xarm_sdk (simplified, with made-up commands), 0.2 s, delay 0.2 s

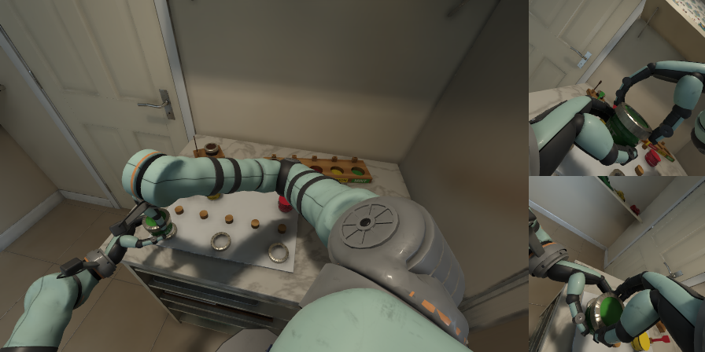R 442 -120 183, -1 1 -100, 100 0 -1, 52, tips 12 4 105, 17 68 105, 3 69 105. L 438 -123 147, -50 -86 -3, -86 50 0, 43, tips 13 -12 104, 18 -68 105, 4 -67 105. Base. Head -48 41. Camera 74 -64 588, 48 -56 -68, -74 -67 3
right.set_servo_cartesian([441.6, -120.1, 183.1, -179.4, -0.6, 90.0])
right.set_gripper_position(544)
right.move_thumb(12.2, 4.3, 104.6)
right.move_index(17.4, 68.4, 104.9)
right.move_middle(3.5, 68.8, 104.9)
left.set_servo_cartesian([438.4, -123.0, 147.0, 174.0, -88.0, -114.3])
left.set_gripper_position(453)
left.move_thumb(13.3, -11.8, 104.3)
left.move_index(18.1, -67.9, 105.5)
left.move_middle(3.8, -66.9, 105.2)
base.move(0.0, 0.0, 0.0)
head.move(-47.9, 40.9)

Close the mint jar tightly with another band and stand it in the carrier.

right.set_servo_cartesian([443.2, -121.7, 183.2, -179.8, 0.0, 61.2])
right.set_gripper_position(385)
right.move_thumb(13.7, 26.4, 102.6)
right.move_index(16.6, 53.0, 102.4)
right.move_middle(3.2, 61.4, 104.1)
left.set_servo_cartesian([439.8, -121.5, 147.5, 174.9, -88.0, -115.0])
left.set_gripper_position(292)
left.move_thumb(14.5, -34.2, 99.5)
left.move_index(17.7, -53.9, 103.5)
left.move_middle(4.1, -58.1, 103.2)
base.move(0.0, -0.1, 0.0)
